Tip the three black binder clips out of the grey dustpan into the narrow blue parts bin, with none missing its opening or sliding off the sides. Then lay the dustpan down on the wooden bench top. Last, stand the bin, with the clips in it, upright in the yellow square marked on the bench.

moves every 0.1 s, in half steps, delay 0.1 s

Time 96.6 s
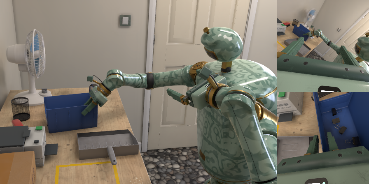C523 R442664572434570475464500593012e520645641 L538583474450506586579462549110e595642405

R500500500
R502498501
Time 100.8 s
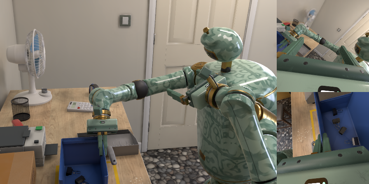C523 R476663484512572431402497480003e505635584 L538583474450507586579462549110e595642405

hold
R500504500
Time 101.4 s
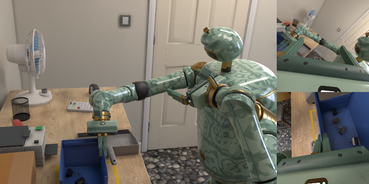C523 R476664484512570430402497480017e506637584 L538583474450506586579462549110e595642405

R502502501501500502527
R502498501
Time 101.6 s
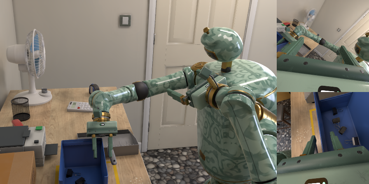C523 R476664484512570430402497480043e506637584 L538583474450506586579462549110e595642405

R501496502
R499484504
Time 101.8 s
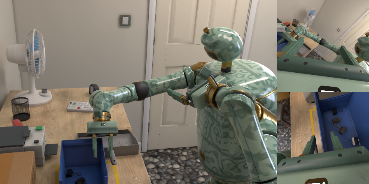C523 R476664484512571430402496480044e506637584 L538583474450506586579462549110e595642405

R500466508e498488501
R500442515e493476508
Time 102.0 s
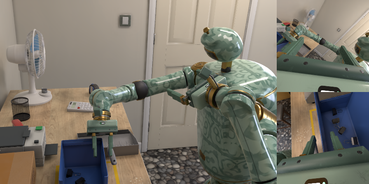C523 R476662484511571430402496480044e505637585 L538583474450506586579462549110e595642405

R499424523e489464516
R495414538
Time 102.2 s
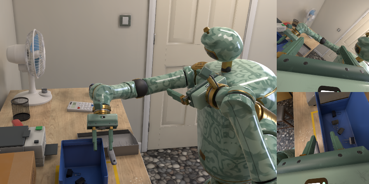C523 R476655486511571430402496480044e505634585 L538583474450506586579462549110e596642405

R493412550
R492412560
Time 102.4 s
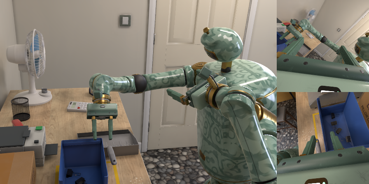C523 R474644492511571430402496480044e503627590 L538583474450506586579462549110e595642405

R492418560
R494438548
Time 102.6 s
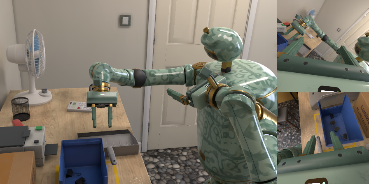C523 R474637497511571430402495480044e502625593 L538583474450506586579462549110e595642405

R496458534
R499478516499500498500
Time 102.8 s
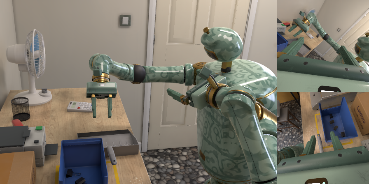C523 R473631503511571431402496480044e502620597 L538583474450506586579462549110e595642405

hold
hold
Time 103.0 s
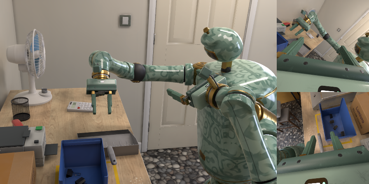C523 R473630503512571430402496480044e502620598 L538583474450506586579462549110e595642405

hold
hold
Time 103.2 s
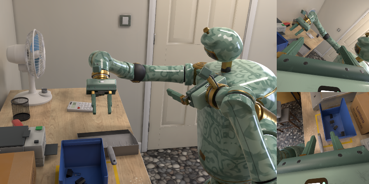C523 R473630503512571430402496480044e502620598 L538583474450506586579462549110e595642405

hold
hold
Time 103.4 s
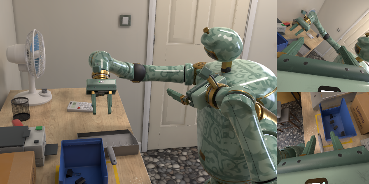C523 R473630503512571430402496480044e502620598 L538583474450506586579462549110e595642405

hold
hold
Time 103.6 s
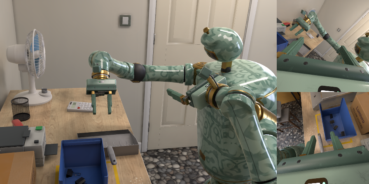C523 R473630503512571430402496480044e502620598 L538583474450506586579462549110e595642405

hold
hold
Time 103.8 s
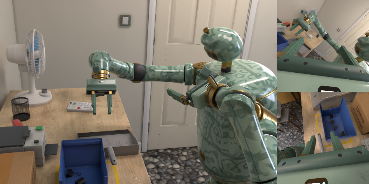C523 R473630503512571430402496480044e502620598 L538583474450506586579462549110e595642405

done
